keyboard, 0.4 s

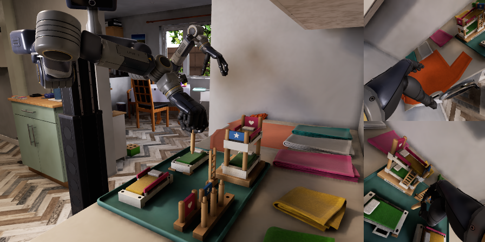R 36 229 726, 3 100 -2, 84 -3 -54, 0, tips 18 35 106, 20 53 108, 7 45 64, -10 42 58, -22 41 52. L 158 64 1235, 0 100 0, -84 0 54, 96, tips 15 12 123, 21 -106 124, 4 -106 125, -13 -107 122, -28 -104 102. Base. Camera 374, 0 25 97, 100 1 0

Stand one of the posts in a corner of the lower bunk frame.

R> d37 f2 w80 l1
